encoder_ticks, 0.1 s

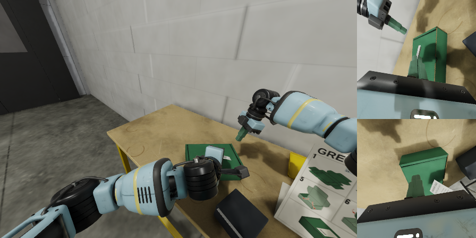R joints 119 33 -91 51 -74 87 -75, 661 -289 945, 0 26 -96, -100 -3 -1, 0. L joints 90 4 -76 103 14 -70 -22, 530 -158 959, 71 -52 -48, -48 13 -87, 0. Torso joints 398. Base. Camera 207 0 1326, 86 0 -52, 0 -100 0
3407,2425,1013,2625,1205,3034,1199,0,3073,2097,1186,3225,2212,1246,1795,0,398,0,0,2048

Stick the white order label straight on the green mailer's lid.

3407,2425,1013,2625,1205,3035,1200,0,3074,2029,1190,3097,2145,1211,1853,0,398,0,0,2048
